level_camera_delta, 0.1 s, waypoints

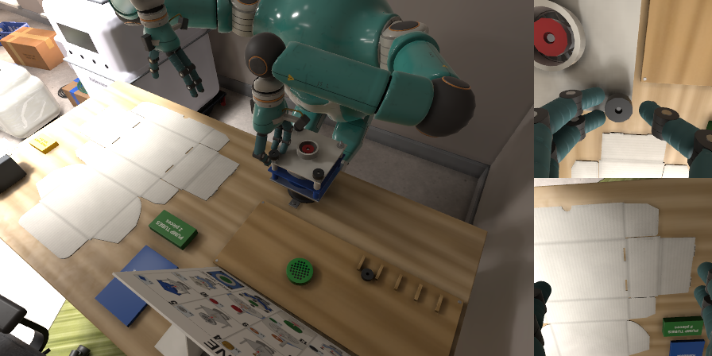R -263 449 709, 0 100 0, 83 0 -56, 126, tips 0 -75 146, 12 74 147, -12 74 147. L -21 517 504, 0 100 0, -54 0 -84, 30, tips 0 23 145, 12 -24 146, -12 -23 147. Base. Camera 1406, -5 77 64, 100 7 0

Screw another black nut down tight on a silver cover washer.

R500500500500500500500 L500500500500470500501t500500500i500501500m500500500 B499500500
